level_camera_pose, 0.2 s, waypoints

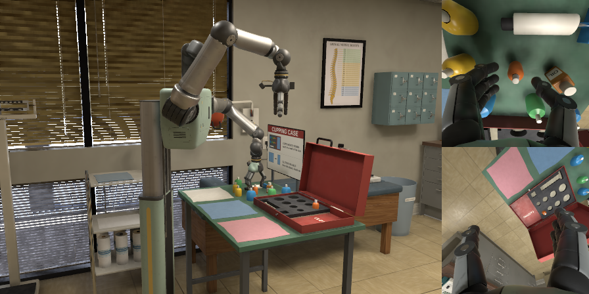R 261 98 1609, 0 100 0, 17 0 98, 126, tips 0 -75 145, 23 74 147, 0 74 147, -23 74 147. L 210 573 2161, -1 100 2, 93 0 38, 57, tips 0 38 145, 23 -37 146, 0 -37 147, -23 -37 147. Base. Camera 631, 0 15 99, 100 0 0
R565525652500600500517500598126t500500500i500500500m500500500r500500500 L552643790499600502593500538057t500500500i500500500m500500500r500500500 B500500500

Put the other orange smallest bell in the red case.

R565524652 L552647790500600502593500538057
